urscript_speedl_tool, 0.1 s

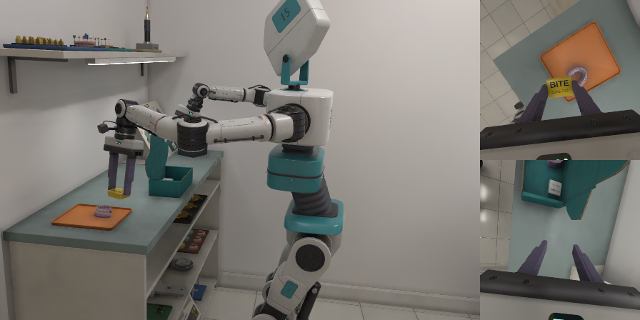R -256 410 1928, -35 93 -10, -93 -34 11, 60. L -371 447 1365, -8 99 -14, -86 0 51, 57. Base. Camera 547, 1 24 97, 100 -4 0

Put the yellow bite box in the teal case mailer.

speedl(in_tool([0.000, 0.000, 0.000, 0.00, 0.00, 0.00]), a=5) # right
rq_move(135) # right
speedl(in_tool([-0.197, 0.005, -0.043, -0.11, 0.01, 0.73]), a=5) # left
rq_move(162) # left
set_base([0.000, 0.000, 0.00])
